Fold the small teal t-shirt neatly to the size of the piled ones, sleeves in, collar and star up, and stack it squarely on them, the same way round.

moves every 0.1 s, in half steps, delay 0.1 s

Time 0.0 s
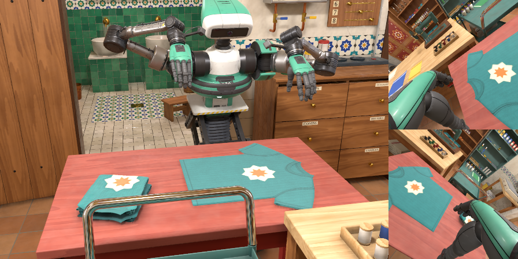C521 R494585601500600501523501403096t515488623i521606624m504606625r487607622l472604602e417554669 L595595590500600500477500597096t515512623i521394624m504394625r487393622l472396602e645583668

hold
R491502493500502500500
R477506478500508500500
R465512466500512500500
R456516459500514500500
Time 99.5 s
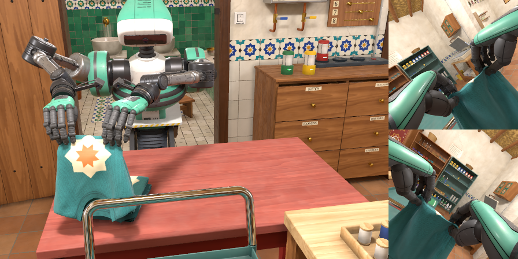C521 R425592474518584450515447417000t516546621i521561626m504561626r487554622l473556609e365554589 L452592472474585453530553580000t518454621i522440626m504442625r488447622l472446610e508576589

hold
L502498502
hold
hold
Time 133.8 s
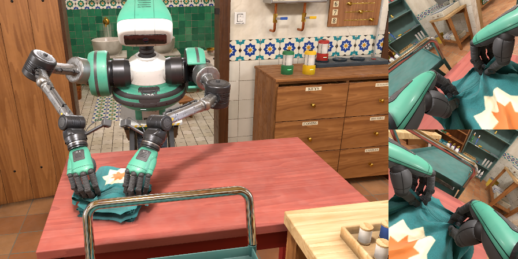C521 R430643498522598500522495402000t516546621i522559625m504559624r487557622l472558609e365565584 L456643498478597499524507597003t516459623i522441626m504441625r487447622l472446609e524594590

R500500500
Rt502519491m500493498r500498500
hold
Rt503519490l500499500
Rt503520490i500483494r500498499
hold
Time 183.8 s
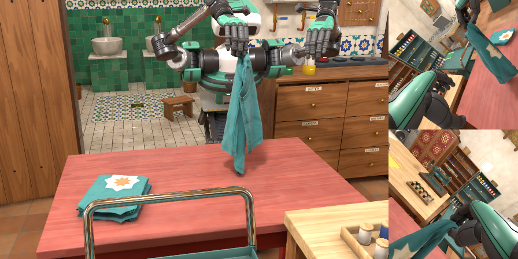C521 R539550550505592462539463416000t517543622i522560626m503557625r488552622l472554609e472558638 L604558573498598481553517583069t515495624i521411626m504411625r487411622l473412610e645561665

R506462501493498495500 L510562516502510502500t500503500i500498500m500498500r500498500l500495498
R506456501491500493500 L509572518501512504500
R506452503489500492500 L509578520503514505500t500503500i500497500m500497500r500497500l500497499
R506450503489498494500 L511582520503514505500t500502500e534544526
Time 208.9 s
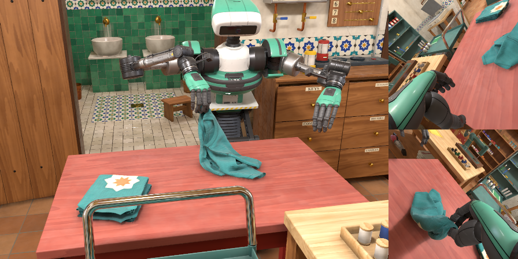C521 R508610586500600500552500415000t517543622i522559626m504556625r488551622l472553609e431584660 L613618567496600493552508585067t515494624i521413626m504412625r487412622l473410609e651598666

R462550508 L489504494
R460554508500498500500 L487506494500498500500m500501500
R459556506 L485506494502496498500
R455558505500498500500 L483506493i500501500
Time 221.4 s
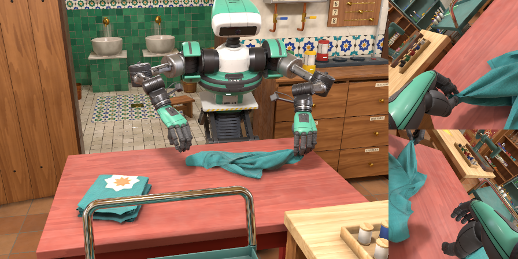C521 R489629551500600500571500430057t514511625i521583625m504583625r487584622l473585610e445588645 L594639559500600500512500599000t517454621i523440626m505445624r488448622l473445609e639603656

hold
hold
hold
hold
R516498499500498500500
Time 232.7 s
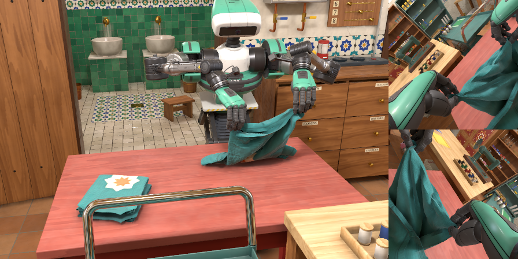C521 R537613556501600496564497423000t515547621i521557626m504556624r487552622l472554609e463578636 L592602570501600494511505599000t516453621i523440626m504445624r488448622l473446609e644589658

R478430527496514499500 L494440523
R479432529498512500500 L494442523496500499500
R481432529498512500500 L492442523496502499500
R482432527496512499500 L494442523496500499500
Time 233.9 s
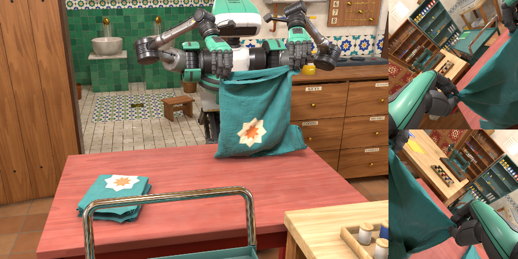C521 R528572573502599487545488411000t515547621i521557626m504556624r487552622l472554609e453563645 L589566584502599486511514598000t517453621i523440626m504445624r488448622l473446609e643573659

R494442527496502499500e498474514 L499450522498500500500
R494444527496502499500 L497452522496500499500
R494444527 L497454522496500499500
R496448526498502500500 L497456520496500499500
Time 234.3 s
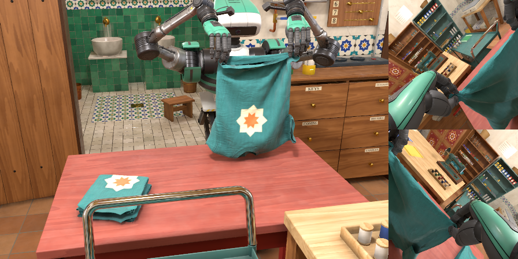C521 R527559578502599484543484411000t515547621i521557626m504556624r487552622l472554609e453558647 L589556588502599484511516598000t517453621i523440626m504445624r488448622l473446609e642568659

R496450524496504499500 L499458520
R497454522 L499460518498500500500
R497454522496502499500 L499462518498500500500
R495456521 L499464518496500499500
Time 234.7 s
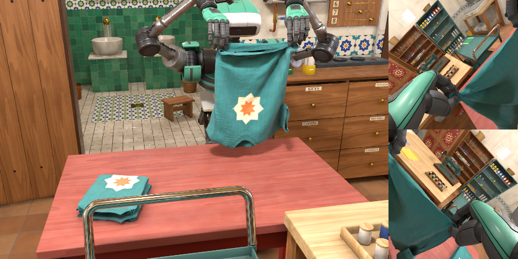C521 R526548583502598482541482411000t515547621i521557626m504556624r487552622l472554609e455553649 L588547592502598481511518598000t517453621i523440626m504445624r488448622l473446609e639563660

R495460519498502500500 L500466516
R497466518498502500500 L498470514t502480490
R498478512 L498482510
hold
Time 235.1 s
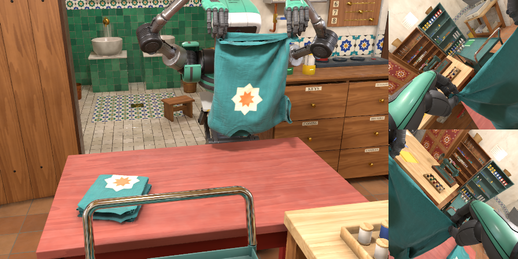C521 R525541587502598480540481411000t515547621i521557626m504556624r487552622l472554609e456551650 L588541595503598480511520597000t517453621i523440626m504445624r488448622l473446609e638560660

Li497520492
hold
hold
hold
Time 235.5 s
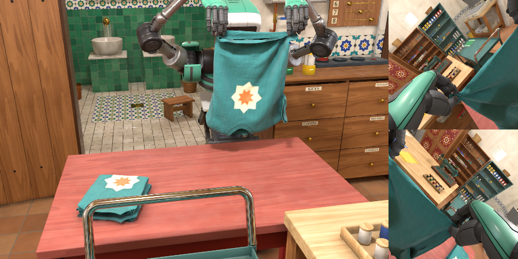C521 R525540587502598480540481410000t515547621i521557626m504556624r487552622l472554609e456550650 L588540596503598480511520597000t516453621i523439626m504445624r488448622l473446609e638559660

hold
L500498500
hold
hold
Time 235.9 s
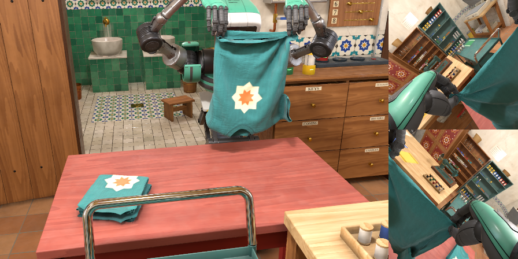C521 R525540587502598480540481411000t515547621i521557626m504556624r487552622l472554609e456550650 L588540596503598480511520597000t516453621i523439626m504445624r488448622l473446609e638559660

hold
hold
hold
hold
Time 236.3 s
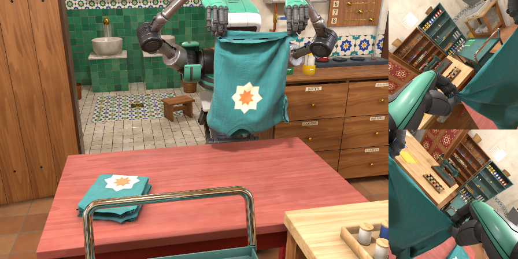C521 R525540587502598480540481411000t515547621i521557626m504556624r487552622l472554609e456550650 L588540596503598480511520597000t516453621i523439626m504445624r488448622l473446609e638559660

hold
hold
hold
hold
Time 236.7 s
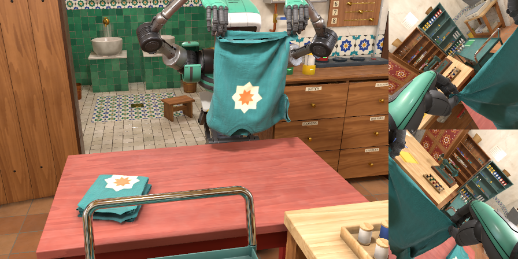C521 R525540587502598480540481411000t515547621i521557626m504556624r487552622l472554609e456550650 L588540596503598480511520597000t516453621i523439626m504445624r488448622l473446609e638559660

hold
hold
hold
hold
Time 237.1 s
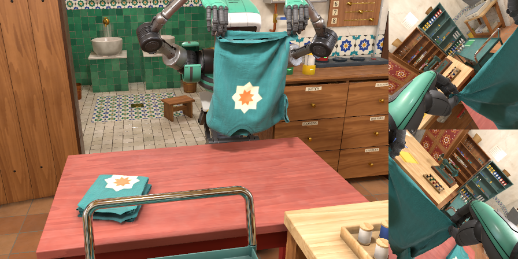C521 R525540587502598480540481410000t515547621i521557626m504556624r487552622l472554609e456550650 L588540596503598480511520597000t516453621i523439626m504445624r488448622l473446609e638559660

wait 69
R498502516e491496509 L500502516e509496507
R495504530504500501500 L497504532504500501500e518492517
R494506542506500499500 L494506542506500501500e523488524
R493510543506500499500 L493510543506500501500e521486523
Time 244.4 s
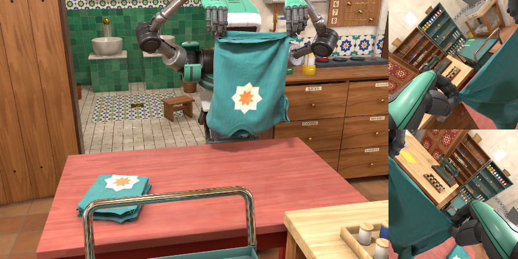C521 R525541590502598481540481410000t515547621i521557626m504556624r487552622l472554609e454550651 L588541598502598481511519598000t516453621i523439626m504445624r488448622l473446609e640559662

R494514542506500501500 L494514542506500501500e524490526
R494520540506500501500 L494518540506500501500e526490528
R496522538506500501500 L494522538506500501500e522490526
R494528538508500501500 L494526538508500501500
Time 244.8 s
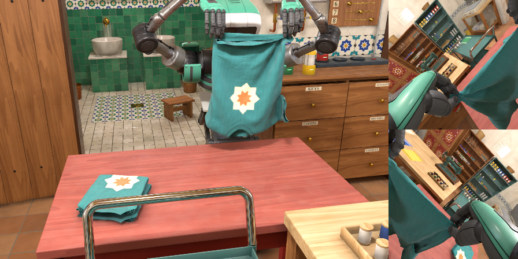C521 R524544600502599485540485410000t515547621i521557626m504556624r487552622l472554609e449552654 L587544608502599485511515598000t516453621i523439626m504445624r488448622l473446609e646556669

R495532530 L497532530
R497534522506500501500 L499536522506500501500
R498544514506500501500 L498544516506502501500
R498550510506500501500 L498550510506500501500
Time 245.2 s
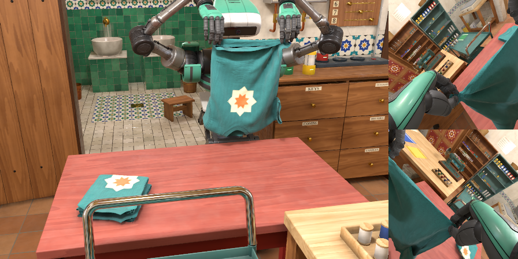C521 R523551606502599489540489409000t515547621i521557626m504556624r487552622l472554609e445555655 L586551614501599489511511599000t516453621i523439626m504445624r488448622l473446609e650559670

R500552500 L500552500
R502548488502500500500e488516502 L502548488502500500500
R505542468 L505542468
R508536451 L508538451
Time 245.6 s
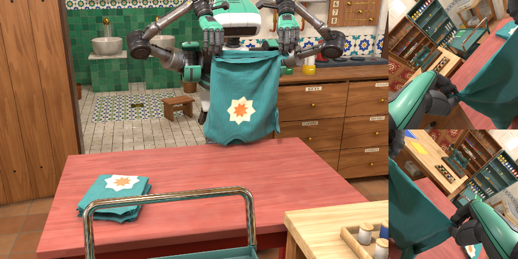C521 R523562605501600491540491409000t515547621i521557626m504556624r487552622l472554609e443559655 L586562613501600491511509599000t516453621i523439626m504445624r488448622l473446609e652565670

R509536441 L509536441
R507538442 L509536443e497514491
R506538448 L508538447
R507538453 L507538453
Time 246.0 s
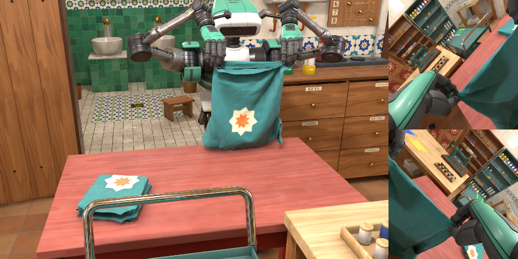C521 R524570593501600492540492409000t515547621i521557626m504556624r487552622l472554609e445562651 L588570602501600492511508599000t516453621i523439626m504445624r488448622l473446609e652568668

R507540453498500500500 L507540455498500500500
R507540453 L507542453
R507540455498500500500e507508491 L507542455498500500500
R507540457 L507540457
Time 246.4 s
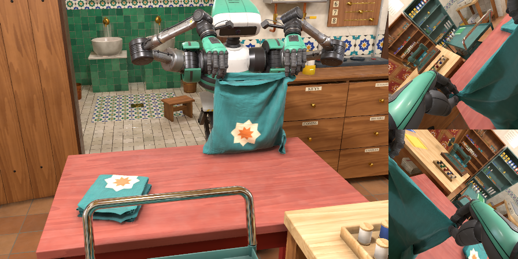C521 R526577584501600491540492409000t515547621i521557626m504556624r487552622l472554609e447565649 L589577593501600491511509599000t516453621i523439626m504445624r488448622l473446609e651572666

R504538458496500499500 L506538458498500500500
R504540458 L506538460496500499500
R506538460 L506538460
R506536462498500500500 L506538462
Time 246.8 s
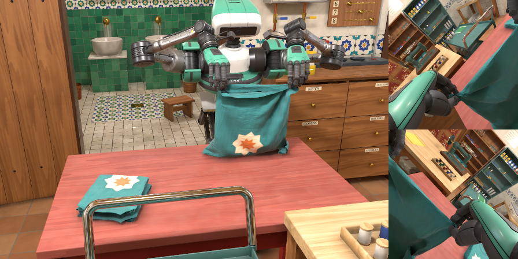C521 R527586575501599490541490409000t515547621i521557626m504556624r487552622l472554609e448567646 L590585584501599490511510599000t516453621i523439626m504445624r488448622l473446609e650576664

R505536466496500499500 L506536464498500500500
R503534468 L505534468496500499500
R505532470 L504532472
R504528472496500499500 L504530472
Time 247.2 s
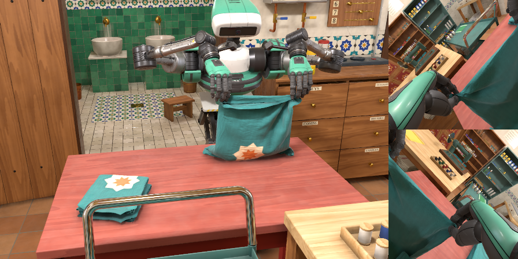C521 R528593568501599489541489409000t515547621i521557626m504556624r487552622l472554609e451570644 L591593576502599489511511599000t516453621i523439626m504445624r488448622l473446609e649579662

R504528474 L504528474498500500500
R502526476 L504526476
R503524480498502500500 L503524480496500499500
R502520484 L502522484
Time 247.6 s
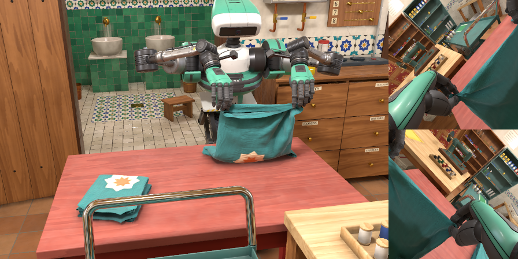C521 R529600562502599487541488409000t515547621i521557626m504556624r487552622l472554609e453574641 L592600570502599487511512599000t516453621i523439626m504445624r488448622l473446609e648583661

R502512490498500500500 L502512490
hold
hold
hold
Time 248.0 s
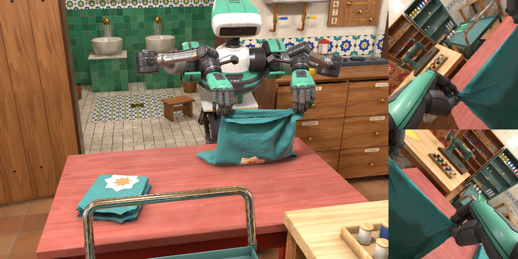C521 R529602560502599486540487409000t515547621i521557626m504556624r487552622l472554609e453574641 L592603568502599486511513598000t516453621i523439626m504445624r488448622l473446609e647584660

hold
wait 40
R499500504 L501498504 B501500500
R499500508 L501498508 B503500500
R498500512 L498500512 B506500500
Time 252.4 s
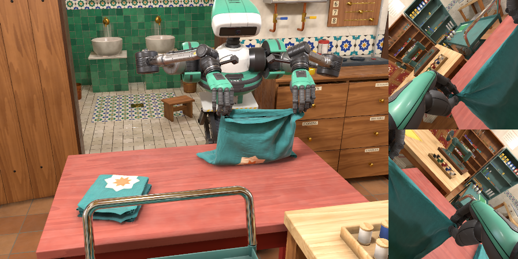C521 R529602560502599486540487409000t515547621i521557626m504556624r487552622l472554609e453574641 L592602568502599486511513598000t516453621i523439626m504445624r488448622l473446609e647584660

R498500514 L498500514 B508500500
R498500516e489494508 L497500518 B509500500
R497498520e486490512 L497500522 B511500500
R496498526e484498512 L496498526 B512500500
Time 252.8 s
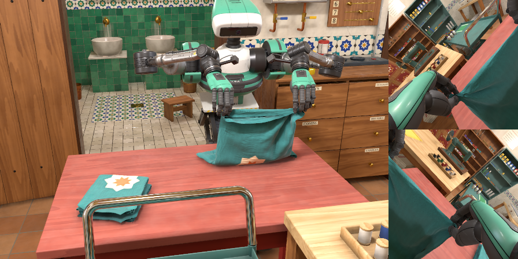C521 R529603560502599486540487409000t515547621i521557626m504556624r487552622l472554609e451574639 L592603568502599486511513598000t516453621i523439626m504445624r488448622l473446609e650584658

R496496528e484498512 L496498528 B514500500
R495504530 L495504530 B515500500
R495498530 L495498530 B516500500
R495500532 L497498532 B516500500
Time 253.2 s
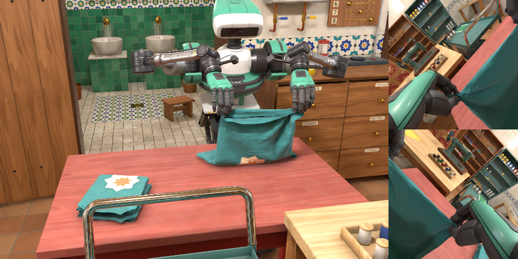C521 R529602560502599486540486409000t515547621i521557626m504556624r487552622l472554609e449574636 L592602569502599486511514598000t516453621i523439626m504445624r488448622l473446609e653584656

R494498536 L495500534 B517500500
R494498536 L494498536 B517500500
R495500534 L495500534 B517500500
R495502532 L495500532 B516500501
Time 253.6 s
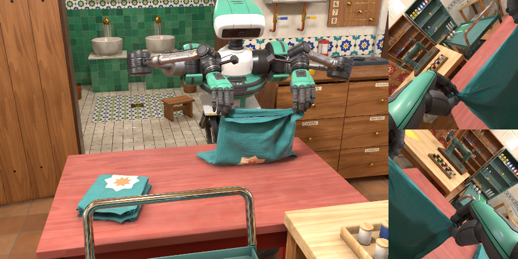C521 R529602560502599486540486409000t515547621i521557626m504556624r487552622l472554609e446574631 L592602569502599486511514598000t516453621i523439626m504445624r488448622l473446609e657585650

R495500532 L495498532 B515500501
R495498530 L495498530e512496514 B514500500
R496498528 L498498528e510492514 B514500500
R496498526 L496498524 B513500500
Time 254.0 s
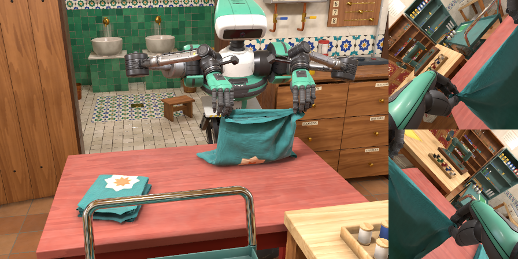C521 R529602560502599486540486410000t515547621i521557626m504556624r487552622l472554609e444574628 L592602569502599486511514598000t516453621i523439626m504445624r488448622l473446609e660584647

R497502522 L497500520 B511500500
R497500518 L497500518 B508500500
R498498514 L498498516 B507500500
R498496512 L498498512 B505500500
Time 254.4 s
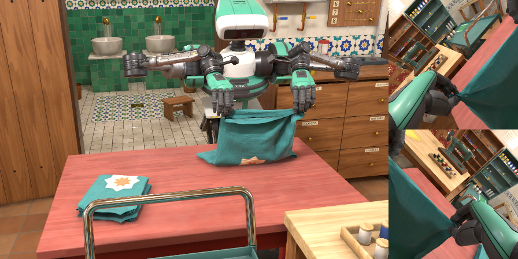C521 R529603560502599486540487410000t515547621i521557626m504556624r487552622l472554609e443574626 L592603568502599486511513598000t516453621i523439626m504445624r488448622l473446609e662584645

L499498506
R500500502 L500500502
hold
hold
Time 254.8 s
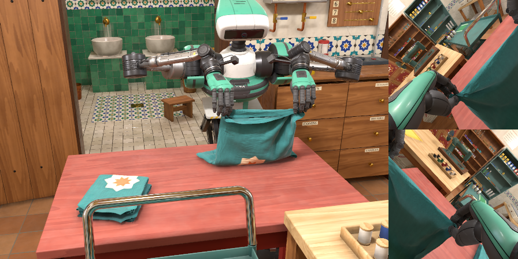C521 R529602560502599486540487410000t515547621i521557626m504556624r487552622l472554609e443575625 L592602568502599486511513598000t516453621i523439626m504445624r488448622l473446609e662584644

hold
hold
hold
hold
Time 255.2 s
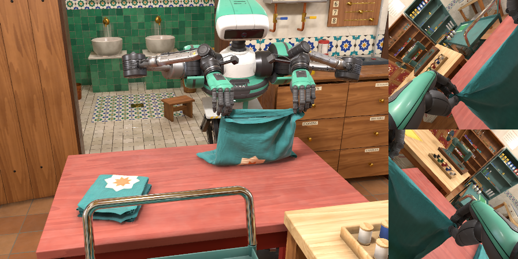C521 R529602560502599486540487409000t515547621i521557626m504556624r487552622l472554609e443575625 L592602568502599486511513598000t516453621i523439626m504445624r488448622l473446609e662584644

R501508492 L501508492
R503516482498500500500 L503516482498500500500
R504526474 L504526474
R502528472498500500500 L502528472498500500500
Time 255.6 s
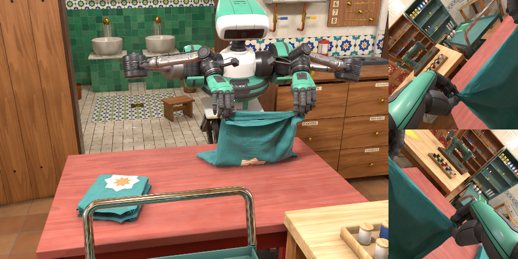C521 R530605557502599485540486410000t515547621i521557626m504556624r487552622l472554609e443576624 L593605565502599486511514598000t516453621i523439626m504445624r488448622l473446609e662586644

R503530468498500500500 L503532470498500500500
R505534466496500499500 L503532466496500499500
R506536464 L506536462
R506540462 L506540460
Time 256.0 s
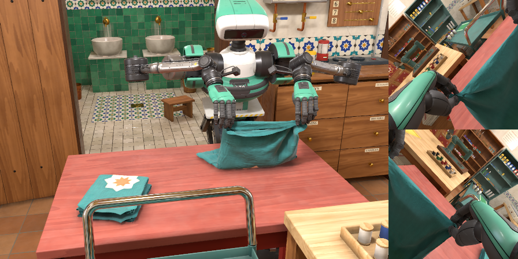C521 R531613550502599484541485410000t515547621i521557626m504556624r487552622l472554609e446578622 L593612558503599484511516598000t516453621i523439626m504445624r488448622l473446609e660589642

R504540458498500500500 L506542458498500500500
R507544457 L507544457
R505544454e519512483 L507544455
R507546453e523510481 L507546455e486512488
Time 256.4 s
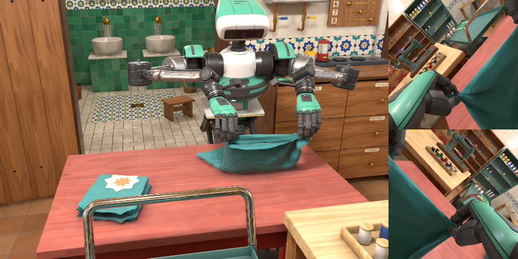C521 R532622541502599484541484410000t515547621i521557626m504556624r487552622l472554609e449581618 L595622549503599484511516598000t516453621i523439626m504445624r488448622l473446609e657593639

R505546452e523514481 L507546455
R507544453e525516482 L507544453
R505548454e527518480 L507550453
R507544453 L507544453
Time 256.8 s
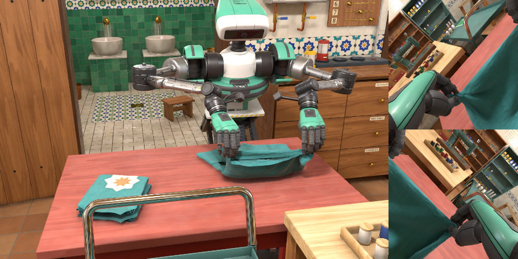C521 R533630532502599484541484410000t515547621i521557626m504556624r487552622l472554609e453584615 L596630540503599484511516598000t516453621i523439626m504445624r488448622l473446609e654595636

R505546454500502500500 L507546457500500500500
R505544456502502500500 L507544457502500500500
R505542456502500500500 L509542457
R506540458502500500500 L508540461502500500500
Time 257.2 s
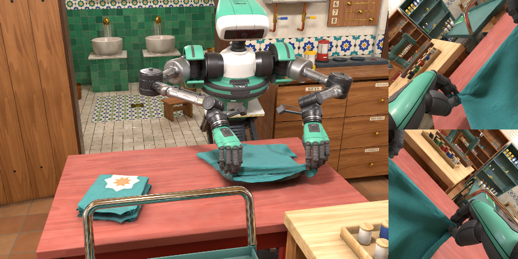C521 R534641521502599485540486410000t515547621i521557626m504556624r487552622l472554609e462588609 L597641530503599485511514598000t516453621i523439626m504445624r488448622l473446609e647599631

R506536460502500500500 L506536462502500500500
R506534464502500500500 L506534464504500503500
R503530466504500501500 L505532466506500501500
R503528470508500501500 L507528469506500501500
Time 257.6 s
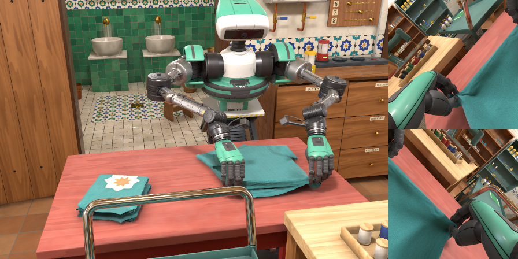C521 R535648515501599487541488409000t515547621i521557626m504556624r487552622l472554609e468591607 L598648523502599488511512599000t516453621i523439626m504445624r488448622l473446609e642601628

R502522472508500501500 L504524472506500501500
R503520478506500501500 L505520479506500501500
R502512486 L502512488504500501500
hold
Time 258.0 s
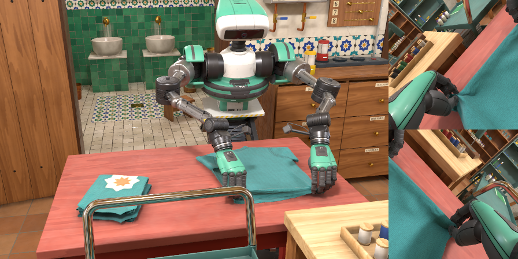C521 R536653509501600493541493409000t515547621i521557626m504556624r487552622l472554609e477594604 L599653518501600493512507599000t516453621i523440626m504445624r488448622l473446609e634602624

R498498500500502500500 L500498500
R500498502
hold
hold
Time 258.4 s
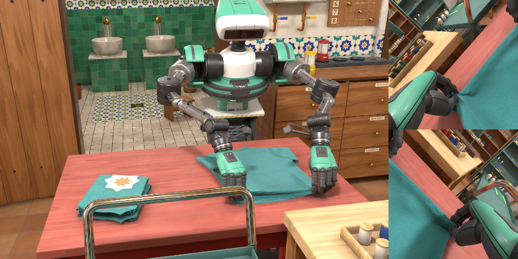C521 R536653509501600493540493409000t515547621i521557626m504556624r487552622l472554609e478595604 L599653518501600493512507599000t516453621i523440626m504445624r488448622l473446609e633602624

Rt502514494i499486495m500495498r500501500l500501500 L502500500t501487494i497516495m500504499r500499500l500499500
R498500498t501500500i500495498m500500499r500505500l500505500 L502500498t500501500i498508497m500499500r500495500l499495500
Rt500489503i500501500m500503501r500508500l500506500 Lt499512503i499502499m500496501r500493500l500494500
R498500498t500488503i500501499r500506500l500506500 L500500498t499512503r500494500l500494500
Rt500485503i500505500m500506501r500506500l500507500 L502500498t500515503i500496500m500493501r500493500l500493500
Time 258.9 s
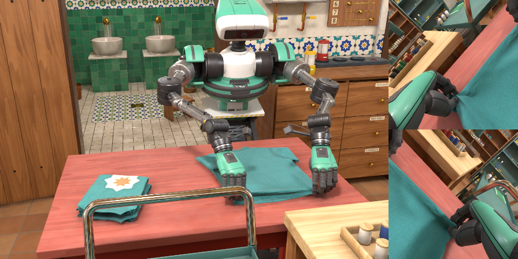C521 R535653509500600493540493409002t515541623i521558626m504558625r487558621l472559609e478595604 L599653517501600493512507599003t515460623i521442625m504443625r488443622l473441609e633602624

R500500500t500494501i500503500m500502500r500502500l500503500 Lt500507501i500497500m500497500r500497500l500496500
R500500500t500494500i500506500m500505500r500505500l500506500 L502500500t500506500i500494500m500495500r500494500l500494500
R498500498t500499500i500502500m500501500r500502500l500502500 L502500498t500500499i500498500m500499500r500498500l500498500
R496500497t500494500i500506500m500507500r500507500l500507500 L504500499t500505499i500494500m500494500r500493500l500494500
